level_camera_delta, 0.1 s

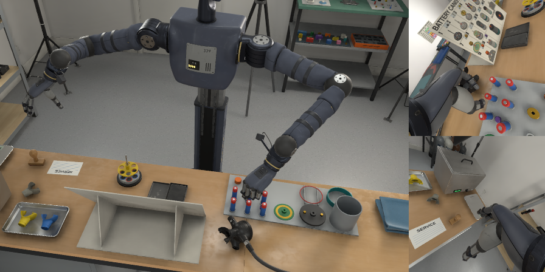R -598 878 1133, 0 100 0, -91 0 -42, 96, tips 15 -12 123, 21 106 124, 4 106 125, -13 107 122, -28 104 102. L 195 998 825, -1 100 0, 82 1 57, 16, tips 15 -25 125, 15 -68 125, 6 -43 74, -10 -40 66, -21 -39 59. Base. Camera 1112, 2 66 75, 100 -3 0

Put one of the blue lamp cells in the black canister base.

R500500500t500500500 L499510501500500500501t500500500i500500500m500500500r500500499l500500499 B500500500
